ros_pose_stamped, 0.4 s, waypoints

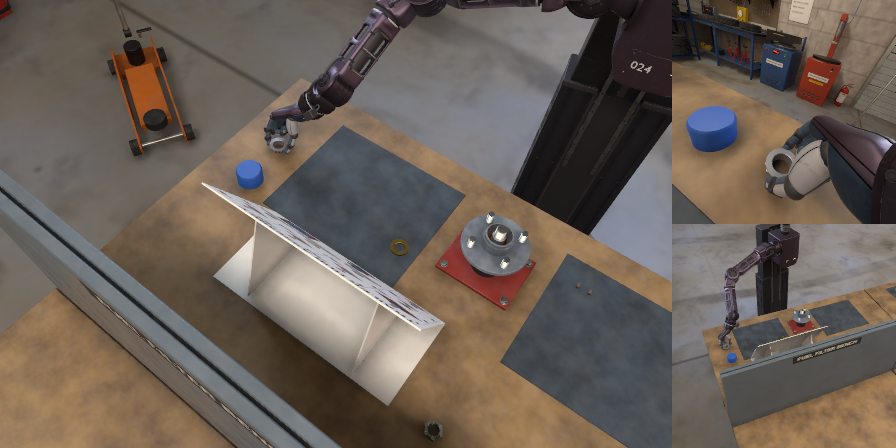R 363 -690 12, 45 -6 -89, -11 -99 1, 21, tips 13 16 104, 12 63 105, 5 36 56, -8 33 50, -18 33 45. Base. Camera 1086 -231 974, -50 -22 -84, -40 92 0
pose: {position: {x: 0.3627, y: -0.6900, z: 0.0118}, orientation: {x: 0.970, y: -0.052, z: 0.235, w: 0.020}}
gripper: {position: 0.0212}
thumb: {thumb_x: 0.0125, thumb_y: 0.0158, thumb_z: 0.1043}
index: {index_x: 0.0122, index_y: 0.0630, index_z: 0.1054}
middle: {middle_x: 0.0050, middle_y: 0.0364, middle_z: 0.0561}
ring: {ring_x: -0.0083, ring_y: 0.0334, ring_z: 0.0504}
little: {little_x: -0.0176, little_y: 0.0327, little_z: 0.0453}
base: {forward: 0.0000, left: 0.0000, turn_left: 0.000}

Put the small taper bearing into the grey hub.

pose: {position: {x: 0.3653, y: -0.6763, z: 0.0376}, orientation: {x: 0.970, y: -0.050, z: 0.235, w: 0.020}}
gripper: {position: 0.0063}
thumb: {thumb_x: 0.0134, thumb_y: 0.0282, thumb_z: 0.1022}
index: {index_x: 0.0135, index_y: 0.0500, index_z: 0.1032}
middle: {middle_x: 0.0050, middle_y: 0.0364, middle_z: 0.0543}
ring: {ring_x: -0.0083, ring_y: 0.0334, ring_z: 0.0487}
little: {little_x: -0.0176, little_y: 0.0337, little_z: 0.0436}
base: {forward: -0.0001, left: 0.0002, turn_left: 0.000}
